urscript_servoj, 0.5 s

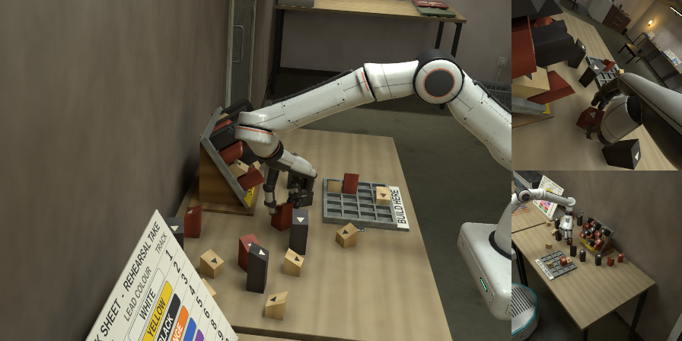R joints 6 47 72 -61 108 106, 637 -174 69, 0 -1 -100, -75 -66 1, 51, tips 21 30 176, 34 102 178, 9 103 177, -14 57 94, -31 56 85. Torso joints 508. Base. Camera 698 1163 814, 1 -90 -44, -100 -4 6
servoj([0.1024, 0.8192, 1.2482, -1.0652, 1.8816, 1.8436])
rq_move(159)
set_thumb([0.021, 0.030, 0.176])
set_index([0.034, 0.102, 0.178])
set_middle([0.009, 0.103, 0.177])
set_ring([-0.014, 0.057, 0.094])
set_little([-0.031, 0.056, 0.085])
set_torso([0.508])
set_base([0.000, 0.000, 0.0000])

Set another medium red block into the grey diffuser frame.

servoj([0.1021, 0.8233, 1.2555, -1.0551, 1.8623, 1.8595])
rq_move(185)
set_thumb([0.021, 0.037, 0.176])
set_index([0.034, 0.094, 0.178])
set_middle([0.009, 0.095, 0.177])
set_little([-0.030, 0.056, 0.084])
